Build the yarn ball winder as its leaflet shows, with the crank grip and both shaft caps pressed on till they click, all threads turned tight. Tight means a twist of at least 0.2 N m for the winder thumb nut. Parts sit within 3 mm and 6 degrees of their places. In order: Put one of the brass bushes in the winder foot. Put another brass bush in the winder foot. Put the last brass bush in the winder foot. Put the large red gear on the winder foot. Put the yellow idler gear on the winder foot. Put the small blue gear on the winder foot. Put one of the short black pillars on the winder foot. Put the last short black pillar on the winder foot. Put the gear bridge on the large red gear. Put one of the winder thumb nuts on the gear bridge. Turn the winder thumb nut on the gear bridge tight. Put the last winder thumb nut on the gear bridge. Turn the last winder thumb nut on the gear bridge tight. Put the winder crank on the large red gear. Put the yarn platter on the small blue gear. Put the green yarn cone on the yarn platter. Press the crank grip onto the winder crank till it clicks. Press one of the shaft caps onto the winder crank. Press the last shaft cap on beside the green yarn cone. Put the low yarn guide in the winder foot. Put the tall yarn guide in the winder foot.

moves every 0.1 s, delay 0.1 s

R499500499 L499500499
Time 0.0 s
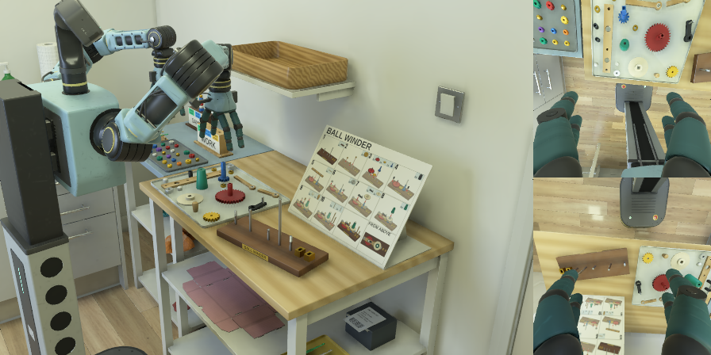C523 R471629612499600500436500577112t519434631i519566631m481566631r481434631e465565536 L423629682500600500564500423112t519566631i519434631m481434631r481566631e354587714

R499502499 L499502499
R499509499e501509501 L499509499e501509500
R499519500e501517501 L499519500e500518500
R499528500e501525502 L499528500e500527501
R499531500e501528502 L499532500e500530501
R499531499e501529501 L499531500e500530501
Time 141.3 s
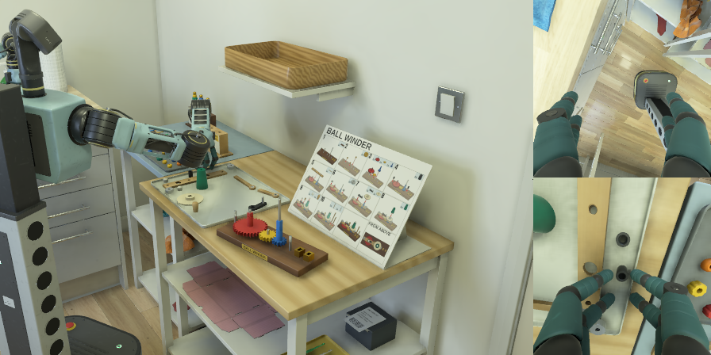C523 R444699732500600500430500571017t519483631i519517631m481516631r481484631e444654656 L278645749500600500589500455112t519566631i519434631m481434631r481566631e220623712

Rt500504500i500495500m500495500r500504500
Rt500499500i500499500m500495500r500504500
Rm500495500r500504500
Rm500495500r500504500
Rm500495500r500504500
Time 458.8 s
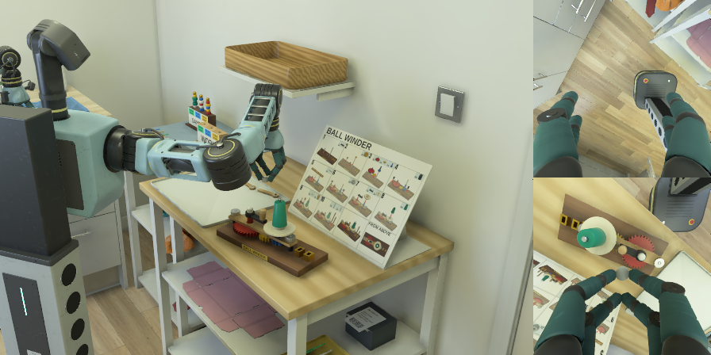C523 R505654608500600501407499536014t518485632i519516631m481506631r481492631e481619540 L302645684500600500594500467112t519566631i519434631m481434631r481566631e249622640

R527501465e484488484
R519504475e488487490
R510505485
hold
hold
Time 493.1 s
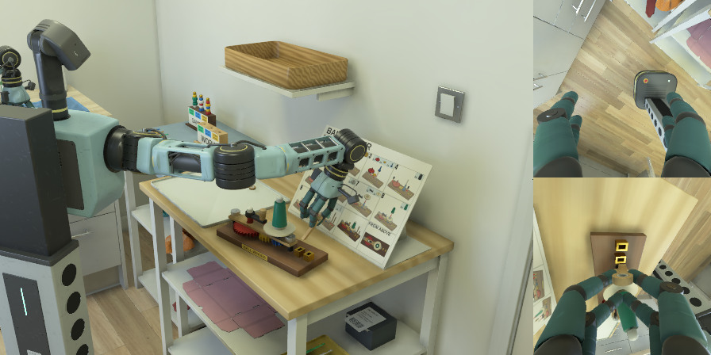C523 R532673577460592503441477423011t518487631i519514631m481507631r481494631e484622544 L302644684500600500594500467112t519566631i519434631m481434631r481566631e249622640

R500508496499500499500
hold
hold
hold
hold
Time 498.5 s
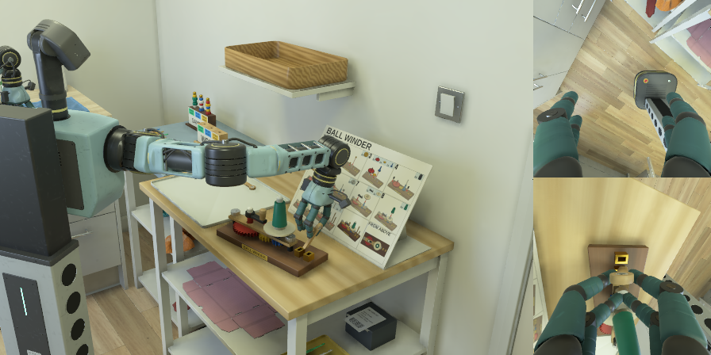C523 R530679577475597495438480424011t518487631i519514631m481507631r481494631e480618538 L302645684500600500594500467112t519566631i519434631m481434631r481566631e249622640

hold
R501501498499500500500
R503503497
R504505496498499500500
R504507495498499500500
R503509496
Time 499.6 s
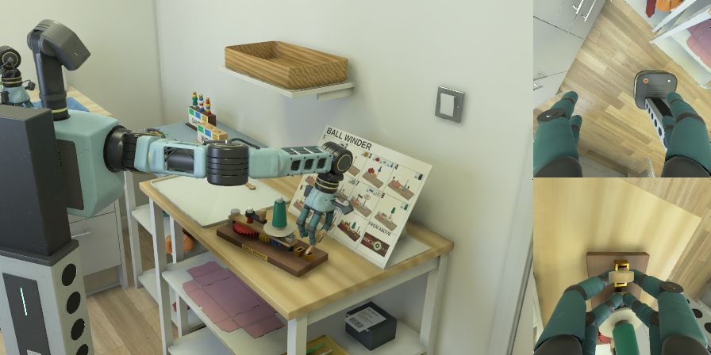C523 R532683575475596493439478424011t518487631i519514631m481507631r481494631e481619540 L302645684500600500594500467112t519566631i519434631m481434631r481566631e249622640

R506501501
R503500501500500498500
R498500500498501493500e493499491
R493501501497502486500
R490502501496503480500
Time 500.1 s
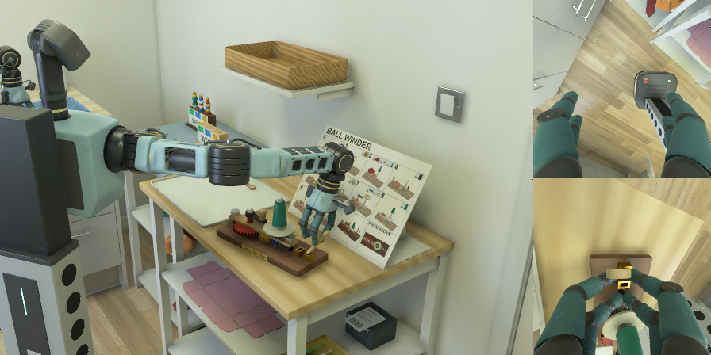C523 R533684575478597492438479424011t518487631i519514631m481507631r481494631e482619541 L302645684500600500594500467112t519566631i519434631m481434631r481566631e249622640

R488502502496504478500
R487503502497503478500
R486504502498502479500
R487506502498501480500
R488506502498501482500e483492486
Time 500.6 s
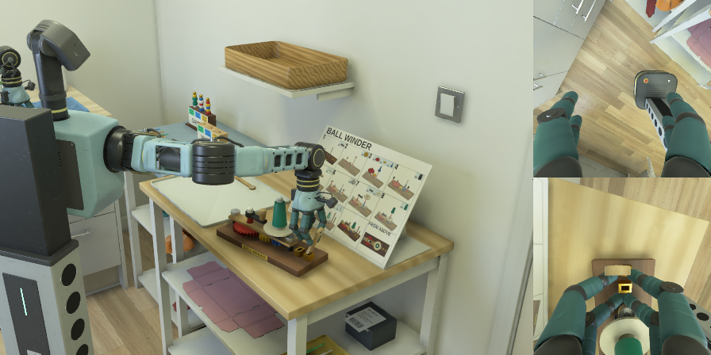C523 R530685576505599487431494428011t518487631i519514631m481507631r481494631e474615532 L302645684500600500594500467112t519566631i519434631m481434631r481566631e249622640

R491504502499501487500e488496490
Rt500501500i500495498
R497501500500500496500t500501500i500498499r500503499
R499500500t500503501i500497501m500497501r500502500
Rt500504500
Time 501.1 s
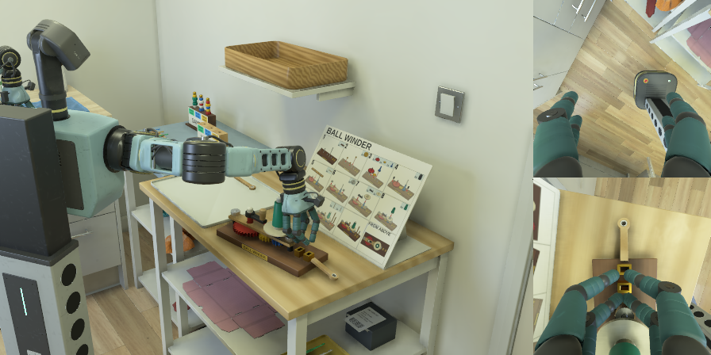C523 R527687576519597485430503428003t518490631i519510630m481508631r481494631e469613528 L302645684500600500594500467112t519566631i519434631m481434631r481566631e249622640

Rt500504500i500497501
R499500500t500505500i500496500m500497499
R499503500t500502500i500497499m500494498r500506498
R498504500t500502499i500497498m500494497
Rt500502499i500496499
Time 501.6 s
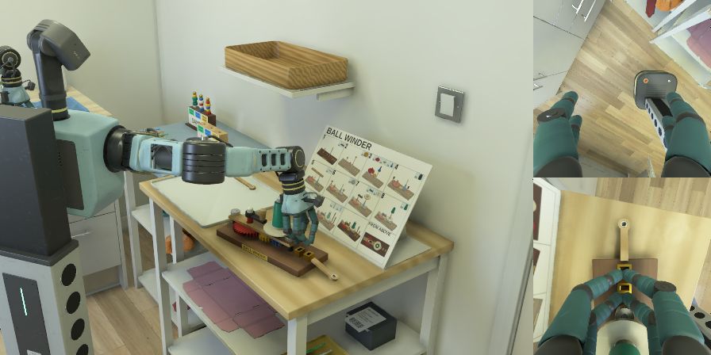C523 R527687576519597485430503428000t518494631i519508631m481506632r481494632e469613528 L302645684500600500594500467112t519566631i519434631m481434631r481566631e249622640

Ri500496499
Ri500496499
R500499500
R500492500500495500500t500500499i500499499m500497498r500503498
R500482502501488501500t500494500i500505499m500505499r500495499
R502474508501480502500t500490500i500510500m500511499r500489499
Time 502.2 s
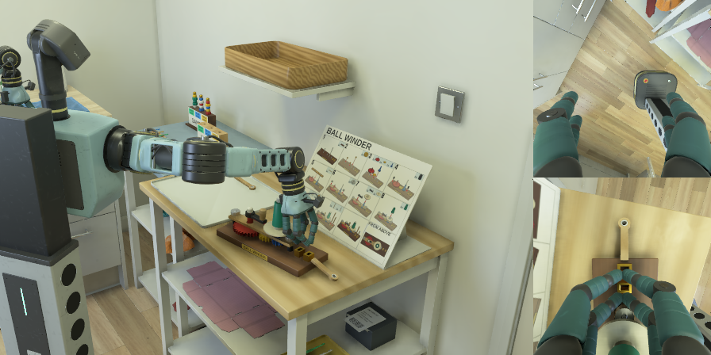C523 R527686577520597486433503426000t518492631i519508631m481507631r481493631e469613528 L302645684500600500594500467112t519566631i519434631m481434631r481566631e249622640

R505468515501474502500t500490500i500510500m500511500r500489500
R509467529501465503500r500492500
R512467544501457504500e519508515
R508472558501449506500e528514523
R501478568501444506500
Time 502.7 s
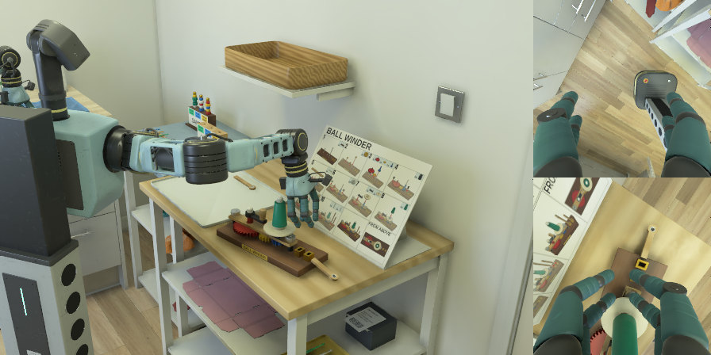C523 R530675586520598495466502406019t518482631i519517631m481518631r481482631e470613529 L302645684500600500594500467112t519566631i519434631m481434631r481566631e249622640

R489488572500441506500
R479497572499440506500
R470509569498440506500
R464519565497440506500
R461528561496440505500
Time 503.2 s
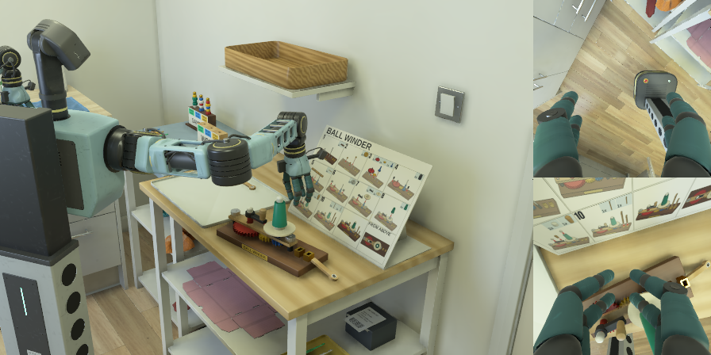C523 R524673613510599505541501409019t518482631i519518631m481518631r481482631e482618541 L302645684500600500594500467112t519566631i519434631m481434631r481566631e249622640

R460535558496440504500
R462538554496442503500
R465540550496446503500
R471539541496452502500
R478538532496460501500
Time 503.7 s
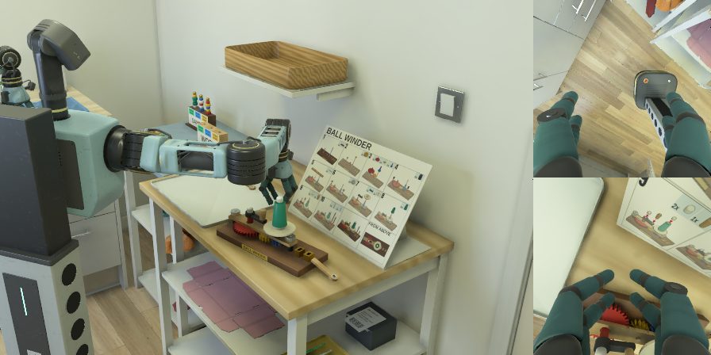C523 R509688636501600502595500467019t518482631i519518631m481518631r481482631e492626560 L302645685500600500594500467112t519566631i519434631m481434631r481566631e249622640

R485533521498471500500
R491527512499481500500
R495517506
R497509502
hold
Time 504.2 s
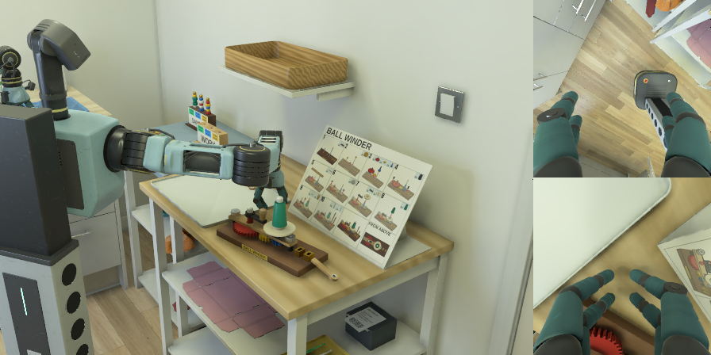C523 R505698642500600500600500494019t518482631i519518631m481518631r481482631e493631567 L302645684500600500594500467112t519566631i519434631m481434631r481566631e249622640

hold
R500500499
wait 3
R501496496500508500500t500498500i500502500m500501500r500498500
R502492492500517500500
R505487487500530500500r500499500
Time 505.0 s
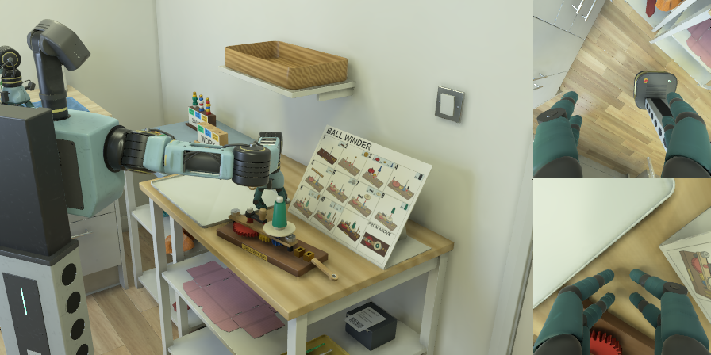C523 R505698641500600500600500493020t518482631i519518631m481518631r481482631e493631567 L302645685500600500594500467112t519566631i519434631m481434631r481566631e249622640

R507483482500542500500
R509480479500551500500
R511479477500557500500
R513479477500560500500
R514479477500561500500
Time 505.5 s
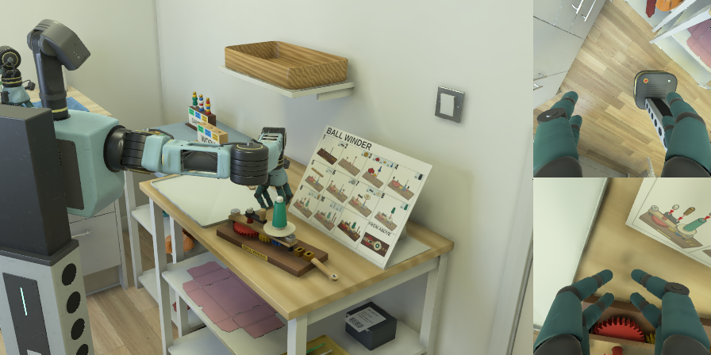C523 R508692636500600500583500444023t518480631i519520631m481519631r481481631e492627561 L302645684500600500594500467112t519566631i519434631m481434631r481566631e249622640

R515479478500561500500
R516479478500561500500e496495485
R518480479500561500500
R519481478500561500500
R521482478500561500500
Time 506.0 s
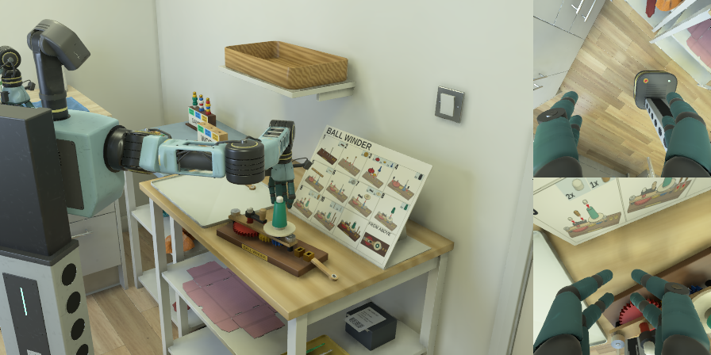C523 R514684627500600500518500402023t518480631i519520631m481519631r481481631e490624555 L302645685500600500594500467112t519566631i519434631m481434631r481566631e249622640

R522483477500561500500
R523484476500561500500
R524486473500561500500
R524489471500561500500
R525491469500561500500
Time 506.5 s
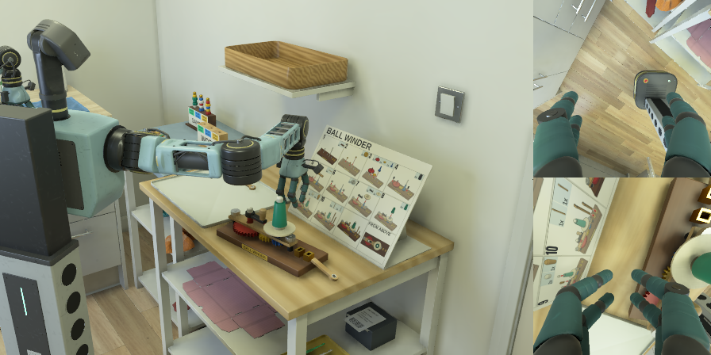C523 R523678619500600500442500418023t518480631i519520631m481519631r481481631e488622551 L302645685500600500594500467112t519566631i519434631m481434631r481566631e249622640

R525494467500561500500e494496489
R524497465500561500500e493499487
R523500463500561500500e493496488
R522501460500561500500e492495487
R521503458500561500500e491495486
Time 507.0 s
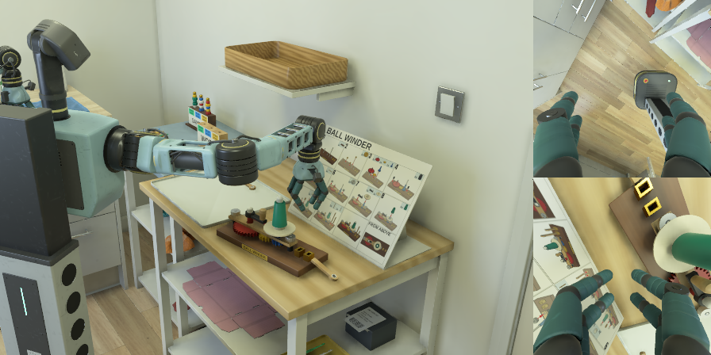C523 R532676607500600500401500484023t518480631i519520631m481519631r481481631e486620546 L302645685500600500594500467112t519566631i519434631m481434631r481566631e249622640

R519504457500561500500
R518506456500561500500
R517507455499561500500
R516508453499561500500
R514508452499561500500
